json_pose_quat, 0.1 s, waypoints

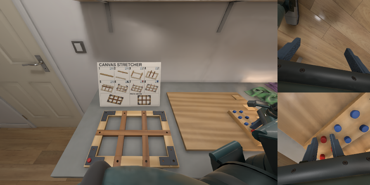R 151 -668 887, 0 -1 -100, 64 -77 0, 30. L 21 369 402, 1 -1 -100, -1 100 -1, 110. Base. Head -20 39. Camera 110 -29 1342, 73 -27 -63, -34 -94 0
{"right": {"position": [0.151, -0.668, 0.887], "rotation": [0.002, 0.940, 0.341, -0.001], "gripper": 0.030}, "left": {"position": [0.021, 0.369, 0.402], "rotation": [0.003, -0.005, 1.000, -0.004], "gripper": 0.110}, "base": [0.000, 0.000, 0.000], "head": [-0.350, 0.685]}

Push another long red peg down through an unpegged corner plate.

{"right": {"rotation": [0.005, 0.940, 0.340, -0.009], "gripper": 0.000}, "left": {"position": [0.021, 0.370, 0.402], "rotation": [0.001, -0.001, 1.000, -0.001]}, "head": [-0.347, 0.686]}
